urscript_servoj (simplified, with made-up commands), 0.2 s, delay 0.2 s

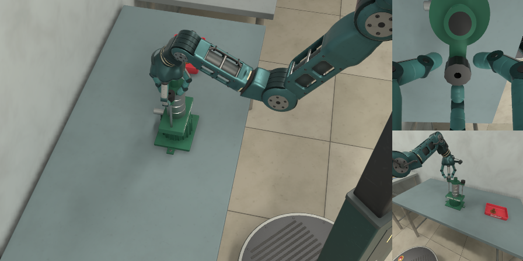R joints -37 23 92 -15 -78 -159, 481 271 255, 0 0 -100, -97 -25 0, 44, tips 0 -30 153, 26 15 152, -26 15 153. Torso joints 833. Base. Camera -369 773 1363, 50 -35 -79, -57 -82 0
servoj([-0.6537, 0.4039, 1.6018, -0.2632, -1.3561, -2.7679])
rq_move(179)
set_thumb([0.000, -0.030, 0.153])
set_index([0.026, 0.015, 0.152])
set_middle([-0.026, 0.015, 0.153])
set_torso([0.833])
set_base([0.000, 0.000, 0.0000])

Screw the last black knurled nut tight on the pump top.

servoj([-0.6748, 0.4228, 1.5662, -0.3675, -1.3952, -2.6089])
rq_move(234)
set_thumb([0.000, -0.009, 0.145])
set_index([0.003, 0.002, 0.143])
set_middle([-0.002, 0.001, 0.142])
set_base([0.000, 0.000, 0.0001])
